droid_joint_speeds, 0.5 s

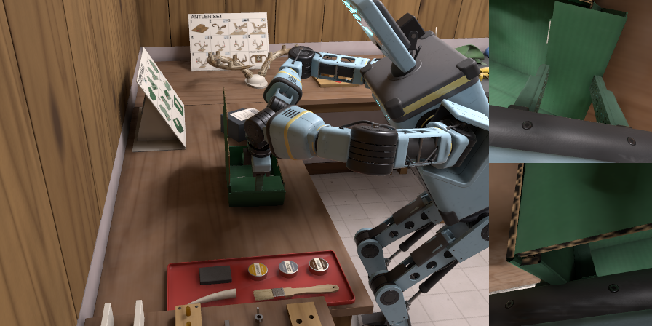R joints 127 26 -105 103 -119 70 -97, 592 -80 23, 50 3 -86, -5 100 1, 10. L joints 143 41 -112 94 -64 65 -129, 559 168 97, 3 -32 -95, -8 94 -32, 51. Torso joints 322. Base. Camera 608 1321 791, -1 -87 -49, -100 1 1

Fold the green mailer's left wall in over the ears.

[0.00, 0.00, 0.00, 0.00, 0.00, 0.00, 0.00, 0.92, 0.14, -0.38, -0.17, -0.13, -0.19, 0.40, 0.26, 0.60, 0.000, 0.000, 0.000, 0.000]
